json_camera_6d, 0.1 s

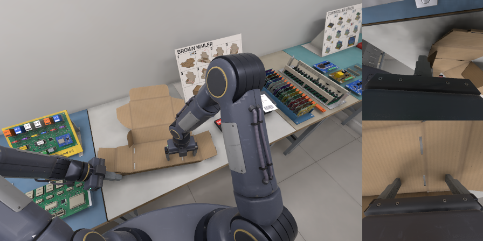R 0 162 799, 0 61 79, 98 -14 11, 110. L -260 235 713, 66 36 66, -19 -77 61, 0. Base. Head -10 52. Camera 1544, 0 -62 -79
{"right": {"position": [0.000, 0.162, 0.799], "rotation": [-0.181, -0.776, 0.604, 0.983, -0.142, 0.113], "gripper": 0.110}, "left": {"position": [-0.260, 0.235, 0.713], "rotation": [-0.729, 0.524, 0.440, -0.186, -0.771, 0.609], "gripper": 0.000}, "base": [0.000, 0.000, 0.000], "head": [-0.175, 0.906]}

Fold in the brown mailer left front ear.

{"right": {"position": [0.001, 0.171, 0.809], "rotation": [-0.186, -0.773, 0.607, 0.983, -0.145, 0.117], "gripper": 0.110}, "left": {"position": [-0.261, 0.208, 0.723], "rotation": [-0.729, 0.524, 0.440, -0.188, -0.771, 0.608], "gripper": 0.000}, "base": [0.000, 0.000, 0.000], "head": [-0.177, 0.907]}
